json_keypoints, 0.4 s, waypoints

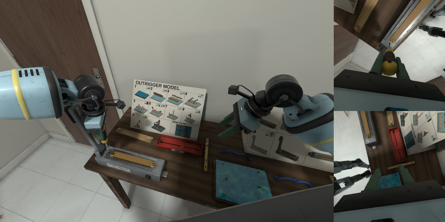R 390 -276 271, 22 41 -88, 88 -47 1, 50. L 497 177 225, 6 13 -99, -100 2 -6, 33. Base. Head -10 41. Camera 107 -16 642, 74 -14 -66, -18 -98 0
{"right": {"points": [363.6, -324.7, 377.4, 359.4, -259.3, 271.0, 421.5, -292.1, 271.6]}, "left": {"points": [489.4, 160.8, 343.3, 470.7, 177.5, 223.0, 523.2, 176.6, 226.2]}, "base": [0.0, 0.0, 0.000], "head": [-0.182, 0.715]}

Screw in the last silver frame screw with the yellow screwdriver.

{"right": {"points": [364.2, -324.4, 377.2, 355.5, -256.6, 270.7, 426.4, -294.1, 271.3]}, "left": {"points": [489.2, 161.6, 339.1, 487.2, 180.2, 220.1, 507.0, 177.3, 221.0]}, "base": [-0.1, 0.2, 0.000], "head": [-0.183, 0.714]}
